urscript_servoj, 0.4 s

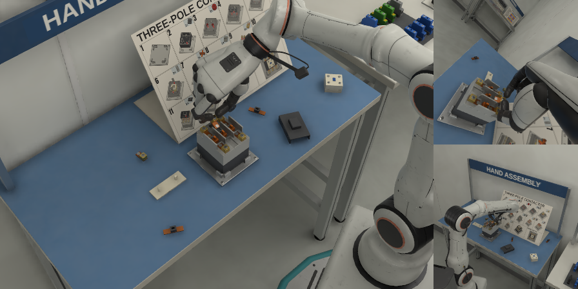R joints 27 0 111 30 80 -135, 554 -51 116, 23 9 -97, 47 86 19, 0, tips 25 50 155, 26 79 157, 9 64 89, -15 61 79, -31 60 72. Torso joints 337. Base. Camera 148 713 1115, 28 -55 -79, -89 -45 0
servoj([0.4740, 0.0079, 1.9373, 0.5247, 1.4042, -2.3552])
rq_move(255)
set_thumb([0.025, 0.050, 0.155])
set_index([0.026, 0.079, 0.157])
set_middle([0.009, 0.064, 0.089])
set_ring([-0.015, 0.061, 0.079])
set_little([-0.031, 0.060, 0.072])
set_torso([0.337])
set_base([0.000, 0.000, 0.0000])

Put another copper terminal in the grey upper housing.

servoj([0.4708, 0.0131, 1.9380, 0.5189, 1.3991, -2.3489])
rq_move(254)
set_thumb([0.026, 0.056, 0.152])
set_index([0.027, 0.074, 0.155])
set_middle([0.009, 0.064, 0.088])
set_ring([-0.014, 0.061, 0.079])
set_little([-0.030, 0.059, 0.072])
set_base([0.000, 0.000, -0.0002])
